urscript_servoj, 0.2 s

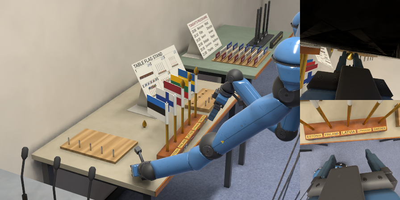R joints 17 0 130 0 -104 -20, 464 -335 954, 42 -13 -90, 2 -99 15, 94. L joints -7 37 24 82 -36 78, 714 9 779, 59 -66 -47, 74 67 0, 24. Torso joints 677. Base. Camera -32 1555 1865, 37 -84 -40, -92 -40 -1
servoj([0.3034, 0.0032, 2.2685, 0.0037, -1.8217, -0.3513]) # right
rq_move(0) # right
servoj([-0.1198, 0.6400, 0.4184, 1.4334, -0.6253, 1.3552]) # left
rq_move(191) # left
set_torso([0.677])
set_base([0.000, 0.000, 0.0000])

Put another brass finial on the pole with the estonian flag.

servoj([-0.1200, 0.6376, 0.4253, 1.4270, -0.6259, 1.3629]) # left
rq_move(255) # left
